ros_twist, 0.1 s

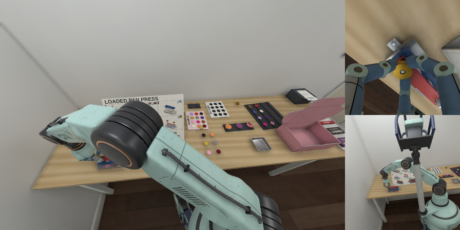R 376 480 70, 0 0 -100, 10 -100 0, 21, tips 0 -18 145, 18 4 145, -13 13 145. Base. Camera 50 186 659, 61 -21 -77, -33 -95 0

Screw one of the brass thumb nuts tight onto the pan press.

twist: {linear: {x: 0.000, y: 0.000, z: 0.000}, angular: {x: 0.00, y: 0.00, z: 0.00}}
gripper: {position: 0.026}
thumb: {thumb_x: 0.000, thumb_y: 0.000, thumb_z: 0.010}
index: {index_x: 0.000, index_y: 0.010, index_z: 0.000}
middle: {middle_x: 0.000, middle_y: -0.009, middle_z: 0.000}
cmd_vel: {linear: {x: 0.000, y: 0.000}, angular: {z: 0.00}}
